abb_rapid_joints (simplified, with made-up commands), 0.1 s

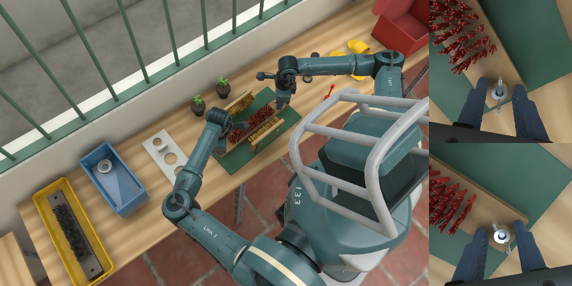R joints 41 67 -55 110 -110 85 1, 397 -338 38, 0 1 -100, 60 -80 0, 31. L joints 70 4 -86 77 -109 87 -70, 448 -53 40, -1 -1 -100, -60 80 0, 29. Torso joints 418. Base. Camera 94 335 1166, 31 -31 -90, -77 -64 -4
T_ROB_R: MoveAbsJ [41.2,66.9,-55.2,109.6,-109.9,84.9,1.0], v10, fine, tool0;
T_ROB_R: g_MoveTo 30.9;
T_ROB_L: MoveAbsJ [70.0,3.7,-86.4,76.5,-109.5,87.3,-70.3], v10, fine, tool0;
T_ROB_L: g_MoveTo 29.1;
Set_torso [417.7];
Set_base [0.0,0.0,0.0];

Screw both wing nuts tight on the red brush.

T_ROB_R: MoveAbsJ [41.3,66.9,-55.0,109.6,-110.0,85.1,2.2], v10, fine, tool0;
T_ROB_R: g_MoveTo 37.7;
T_ROB_L: MoveAbsJ [70.1,3.6,-86.6,76.5,-109.3,87.1,-71.8], v10, fine, tool0;
T_ROB_L: g_MoveTo 37.7;
Set_base [0.0,-0.1,0.0];
